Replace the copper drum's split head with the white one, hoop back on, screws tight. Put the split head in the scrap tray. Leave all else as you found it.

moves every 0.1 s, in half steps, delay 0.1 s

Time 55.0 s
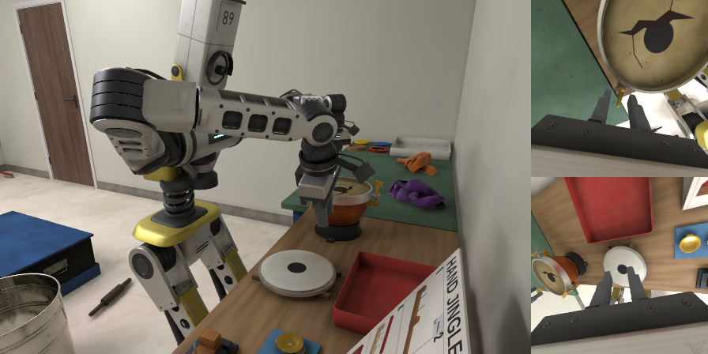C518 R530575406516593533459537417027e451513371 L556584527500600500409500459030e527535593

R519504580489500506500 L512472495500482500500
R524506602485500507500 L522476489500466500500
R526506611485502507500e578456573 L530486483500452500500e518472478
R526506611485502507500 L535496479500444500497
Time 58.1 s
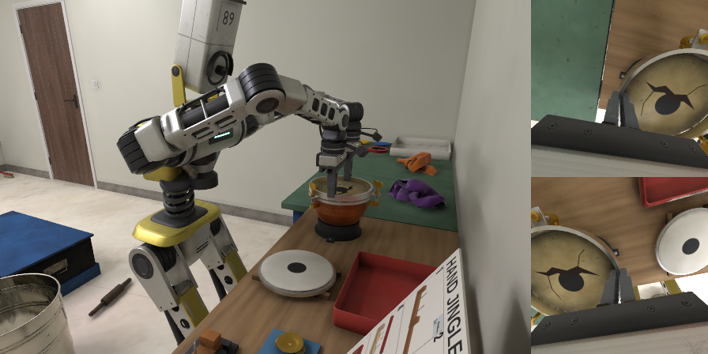C518 R547590478500600500455500411005e498512430 L568590520500600500455500411005e536529584

L500488500
R500496500
hold
hold
R500486500 L500486500
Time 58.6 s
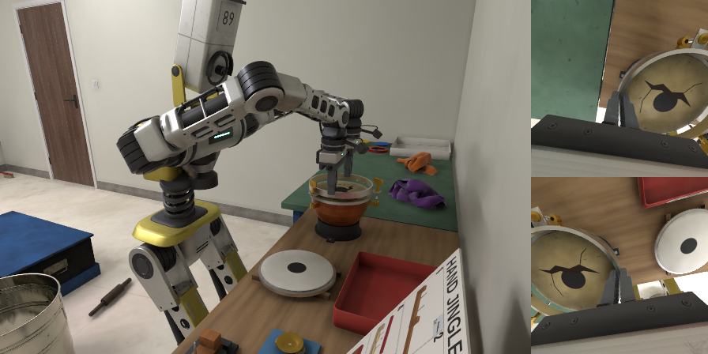C518 R547588478501600500455500411005e498511429 L568588520500600500455500411005e535529584

R497472497 L499474498
R488462482 L489462483
R475462461 L477462462
R458476431 L460474432
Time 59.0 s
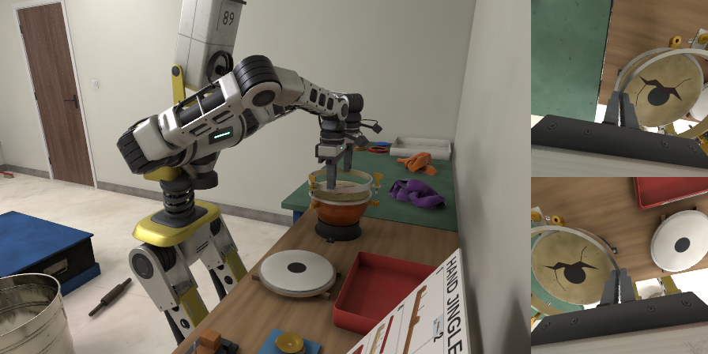C518 R545582475501600500455500411005e496508428 L567583517500600500455500411005e536527583

R446490409 L446490412e528460443
R439498400 L438498403e531456428
R439498400 L437498401e532460419
R439500400 L438500403e529466412
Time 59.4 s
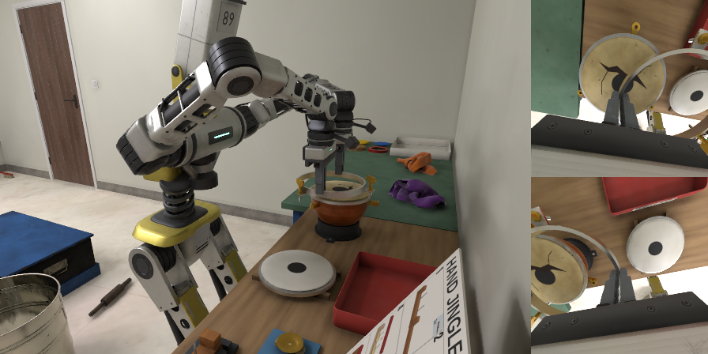C518 R534580456501600501455501411005e487501410 L555580498500600500455500411005e541519571

R439502400 L440502402e523468406
R441508403 L441510406e519476404
R446518409 L445520411e515484402
R450534417 L450536420
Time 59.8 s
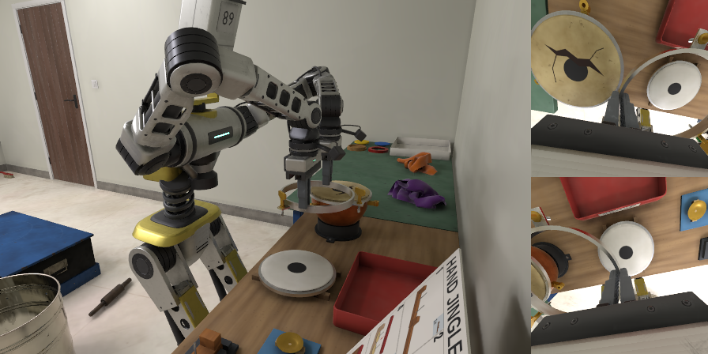C518 R521582435501600501455501411005e472499393 L542582477500600500455500411005e547512551

R453550424e456532443 L453550427
R457564432e465560435 L457564435
R462572438e467580431 L462574441
R472572453e478576448 L470574454
